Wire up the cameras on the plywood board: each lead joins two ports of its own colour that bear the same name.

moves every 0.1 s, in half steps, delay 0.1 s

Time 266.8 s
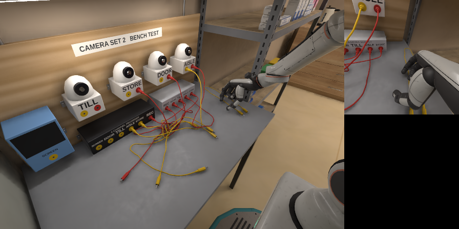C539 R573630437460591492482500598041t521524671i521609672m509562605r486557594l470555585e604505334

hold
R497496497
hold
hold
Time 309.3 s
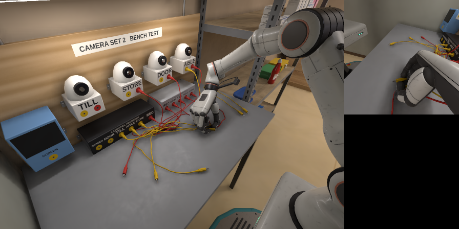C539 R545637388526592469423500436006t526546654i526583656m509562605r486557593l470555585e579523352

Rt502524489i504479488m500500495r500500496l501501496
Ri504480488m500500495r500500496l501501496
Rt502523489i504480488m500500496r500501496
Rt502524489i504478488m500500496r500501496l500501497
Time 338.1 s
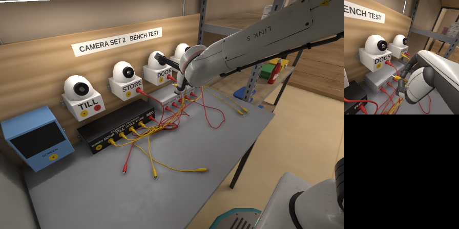C539 R506588405472588539544476586000t525555655i526580657m509564589r486561579l469560572e590493296

R471510523499536507500
R467510527499534507500
R465510533501528506500
R474506525500518503500
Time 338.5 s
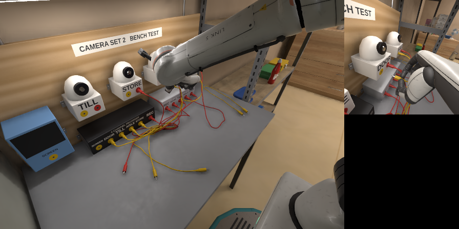C539 R499591411479587544567480571000t525555655i526580657m509564589r486561579l469560572e575498305

R490502510
hold
R503496500502498501500
Rt503522488i505478487m500501499r499501499l500500499
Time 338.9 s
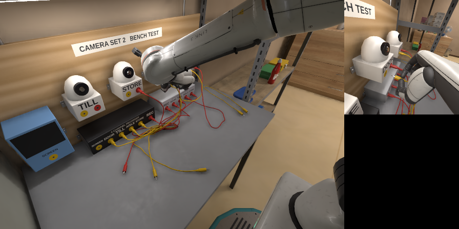C539 R497591413480587546571480568000t525555655i526580657m509564589r486561579l469560572e568501309

R503498500t502517491i504482490m500501497r499502498l500501498
R503498500t501513493i503486492
R496496505497502497500t501512494i503487493m500500499r500500499l501500500
R490494510494506495500m500500502r500499501
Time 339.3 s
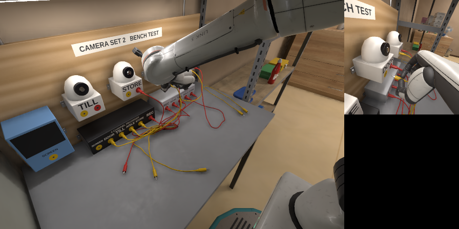C539 R497591414480587546571480568000t525555655i526580657m509565586r485563577l468560570e569501309

R486494511492506494500
R487494510492504494500t502514492i502486492l501499501
R490496510495502496500t502517491i502483491m500499501
R492498509t502519489i503481489
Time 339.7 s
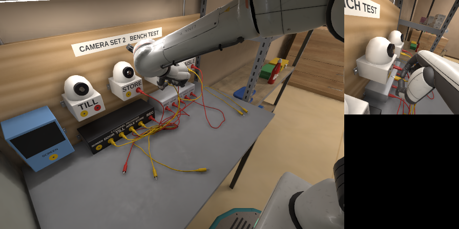C539 R494590416486590541572481566000t525554655i527580657m509565588r486561579l469559571e564504312

R492498509
R494498508t502516491i503484491
Rt502514493i503486492l500501500
Rt502517491i503483490
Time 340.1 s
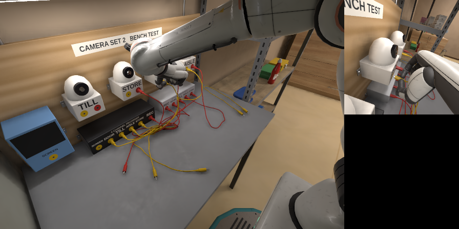C539 R492590417486590541572481566000t525555655i526580657m509564588r486561579l469559571e562505313

Rt503519489i504481488l501500501
Rt503522488i505479487
Rt503524486i505476485
Rt504526484i506474483
hold
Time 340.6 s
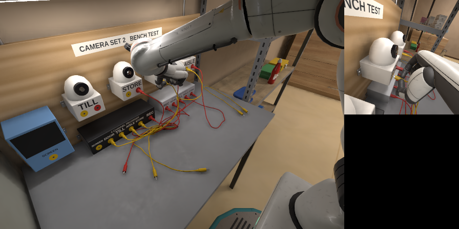C539 R492590417486590541572481566000t525555655i526580657m509564588r486562579l469559572e562505313

R502496501498498499500
R500492503497496497500
R497492503497496497500
R493494505
R491498508502496501500
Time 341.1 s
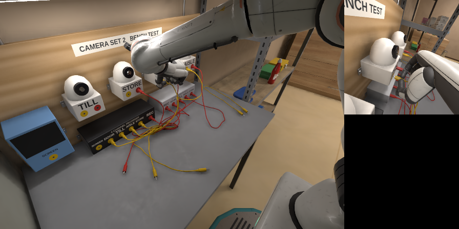C539 R492590418487591539571481568000t525555655i526580657m509564588r486562579l469559572e562505313

R491498508505496504500
R487494510502500501500
R481494510497504497500
R483496512498500499500
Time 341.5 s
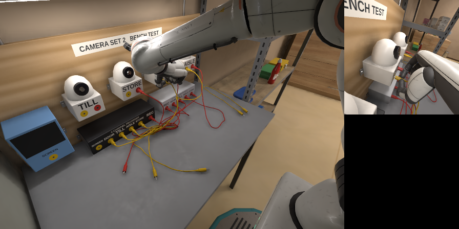C539 R491590419486590540570480569000t524555655i526580657m509564588r486562579l469559572e561506314

R492500506502496504500
R493500505503496505500
hold
hold
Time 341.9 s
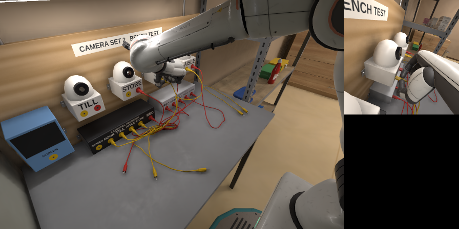C539 R490590420485590540570481569000t522555654i526580657m509564588r486562579l469559572e561506314

R497500503t503514493i503486492
R502498501t501500500i500499500l500500501
Rt500499500i500501500l500500501
R501498498t500498500i500502500l501500500
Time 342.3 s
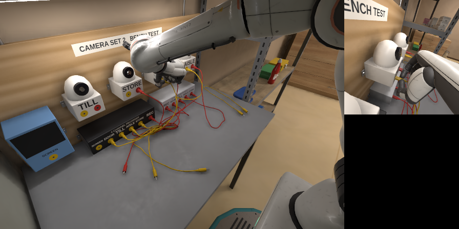C539 R490589420485590540570481569000t523554655i526581657m509564588r486562579l468559572e561506314

R510488488500496500500t500498500i500502500l501500500
R523478472500492500500t500497500i500502500
R537470458501480498500t501492500i499507499m500499506r500498505l501497503
R545474451503470500500t501492500i499507499m500497510l500498504
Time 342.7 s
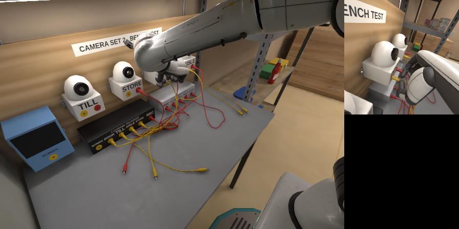C539 R493586416483590540566481572001t523551655i526584657m509564589r486561579l468559572e565503311

R549480447503466500500t501494500m500497511r500497509l501498507
R546488447503464497500m500500509r500499506
R540494448503464497500t501499500m500501506r500500505l501500502
R538498451501464498500r500500503l501500502
